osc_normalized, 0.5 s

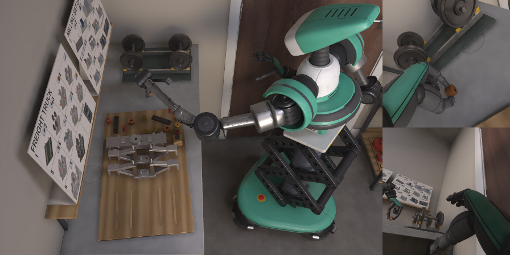R 363 -97 36, 70 69 -15, 29 -9 95, 96, tips 15 -12 123, 21 106 124, 4 106 125, -13 107 122, -28 104 102. L 655 348 44, 8 7 -99, -64 77 0, 11, tips 15 -28 124, 16 -64 125, 7 -44 70, -9 -40 61, -21 -40 55. Base. Camera -235 1119 1299, 39 -47 -79, -78 -63 -1

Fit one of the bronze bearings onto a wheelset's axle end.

[0.000, 0.000, 0.000, 0.000, 0.000, 0.000, -1.00, 0.000, 0.000, 0.000, 0.000, 0.000, 0.000, 0.000, 0.000, 0.000, 0.000, 0.000, 0.000, 0.000, 0.000, 0.000, -0.002, -0.003, 0.120, 0.000, 0.000, 0.000, 1.00, 0.000, 0.000, 0.000, 0.000, 0.000, 0.000, 0.000, -0.001, -0.026, -0.005, -0.005, -0.023, -0.005, -0.001, -0.014, 0.000, 0.000, 0.000]
